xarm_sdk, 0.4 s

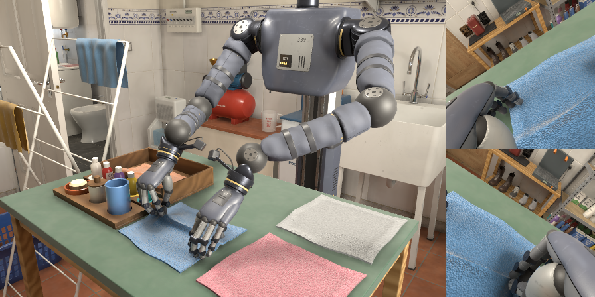R 660 -68 36, 4 14 -99, 100 -1 4, 0, tips 16 34 123, 21 47 125, 4 50 123, -12 47 121, -28 49 109. L 662 105 18, 3 -14 -99, -100 1 -3, 82, tips 15 0 125, 21 -95 126, 5 -99 125, -13 -95 122, -27 -94 108. Base. Camera 1237 634 507, -73 -61 -32, -64 77 -1
right.set_servo_cartesian([660.1, -67.8, 36.0, 177.6, -7.9, 89.5])
right.set_gripper_position(0)
right.move_thumb(15.7, 34.2, 123.0)
right.move_index(21.1, 47.1, 124.6)
right.move_middle(3.6, 49.7, 123.0)
right.move_ring(-12.5, 47.0, 121.3)
right.move_little(-27.7, 48.9, 109.3)
left.set_servo_cartesian([662.1, 104.9, 17.9, -178.4, -7.8, -91.0])
left.set_gripper_position(726)
left.move_thumb(14.8, 0.2, 124.8)
left.move_index(21.2, -94.6, 125.8)
left.move_middle(4.7, -99.0, 124.7)
left.move_ring(-12.7, -95.3, 121.9)
left.move_little(-27.4, -93.6, 107.6)
base.move(0.0, 0.0, 0.0)

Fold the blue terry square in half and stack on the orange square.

right.set_servo_cartesian([660.1, -67.7, 36.2, 177.6, -7.9, 89.5])
right.move_thumb(19.4, 66.8, 107.1)
right.move_index(18.7, 28.3, 114.6)
right.move_middle(4.3, 44.5, 120.4)
right.move_ring(-12.5, 46.9, 121.3)
right.move_little(-27.4, 48.4, 109.2)
left.set_servo_cartesian([660.8, 104.8, 15.9, -178.4, -7.7, -91.1])
left.set_gripper_position(751)
left.move_thumb(15.1, -1.8, 125.0)
left.move_index(21.2, -92.6, 126.2)
left.move_middle(4.1, -98.8, 125.4)
left.move_ring(-12.7, -92.6, 121.8)
left.move_little(-28.1, -94.1, 107.3)
